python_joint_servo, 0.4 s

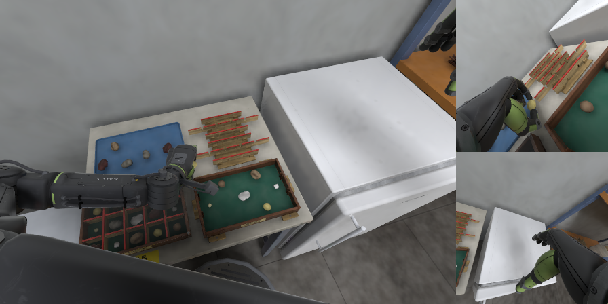R joints 94 58 -59 112 -105 98 -132, 471 -259 443, 0 0 -100, 100 0 0, 96, tips 15 -12 123, 21 106 124, 4 106 125, -13 107 122, -28 104 102. L joints 35 53 -82 125 -14 -76 92, 411 192 66, 29 4 -96, -95 -9 -29, 12, tips 17 -27 106, 18 -63 108, 6 -44 72, -10 -40 65, -21 -39 58. Torso joints 462. Base. Head 12 56. Camera 92 14 659, 54 11 -83, 20 -98 0
right.servo_j([1.646, 1.011, -1.032, 1.956, -1.826, 1.715, -2.295])
right.gripper.move(0.096)
right.move_thumb(0.015, -0.012, 0.123)
right.move_index(0.021, 0.106, 0.124)
right.move_middle(0.004, 0.106, 0.125)
right.move_ring(-0.013, 0.107, 0.122)
right.move_little(-0.028, 0.104, 0.102)
left.servo_j([0.605, 0.923, -1.429, 2.175, -0.239, -1.322, 1.607])
left.gripper.move(0.012)
left.move_thumb(0.017, -0.027, 0.106)
left.move_index(0.018, -0.063, 0.108)
left.move_middle(0.006, -0.044, 0.072)
left.move_ring(-0.010, -0.040, 0.065)
left.move_little(-0.021, -0.039, 0.058)
torso.move(0.462)
base.move(0.000, 0.000, 0.000)
head.move(0.204, 0.980)

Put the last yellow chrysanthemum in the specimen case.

right.servo_j([1.646, 1.010, -1.033, 1.955, -1.827, 1.715, -2.295])
left.servo_j([0.434, 0.713, -1.498, 2.106, -0.533, -1.575, 1.722])
left.gripper.move(0.011)
left.move_index(0.018, -0.062, 0.107)
left.move_little(-0.021, -0.039, 0.059)
